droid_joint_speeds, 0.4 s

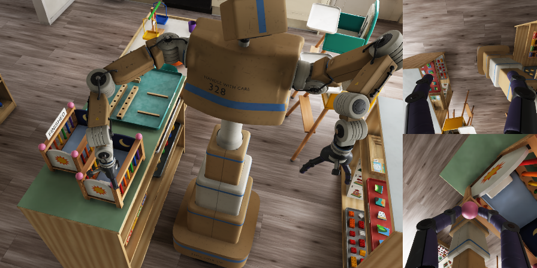R joints 76 46 -101 74 -67 -3 -106, 408 -406 194, 0 0 -100, -73 -69 0, 24, tips 0 -21 146, 0 20 146. L joints -18 146 15 120 -47 37 -118, 324 374 481, 0 0 -100, 0 -100 0, 126, tips 0 75 146, 0 -74 147. Torso joints 724. Base. Camera 1073 122 1439, -63 -15 -76, -28 96 4

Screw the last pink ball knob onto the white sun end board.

[-0.22, -0.01, 0.43, -0.10, -0.21, -0.18, 1.95, 0.93, 0.000, 0.000, 0.000, 0.000, 0.000, 0.000, -0.01, 0.00, 0.00, -0.01, 0.00, 0.00, 0.00, 0.00, 0.000, 0.000, 0.000, 0.000, 0.000, 0.000, 0.000, 0.000, 0.000, 0.000]
